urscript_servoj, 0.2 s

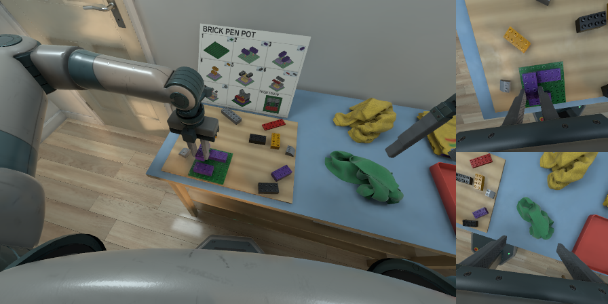R joints 100 83 -75 134 108 -106 54, 369 -419 237, 0 0 -100, 0 -100 0, 128. L joints 89 35 -97 131 84 -85 -96, 439 119 64, 0 0 -100, -21 -98 0, 30. Torso joints 614. Camera 125 4 566, 55 4 -84, 7 -100 0
servoj([1.7413, 1.4404, -1.3132, 2.3400, 1.8913, -1.8571, 0.9497]) # right
rq_move(0) # right
servoj([1.5501, 0.6054, -1.6939, 2.2804, 1.4680, -1.4780, -1.6676]) # left
rq_move(194) # left
set_torso([0.614])

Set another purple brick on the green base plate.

servoj([1.5454, 0.6054, -1.6971, 2.2817, 1.4604, -1.4757, -1.6658]) # left
rq_move(214) # left
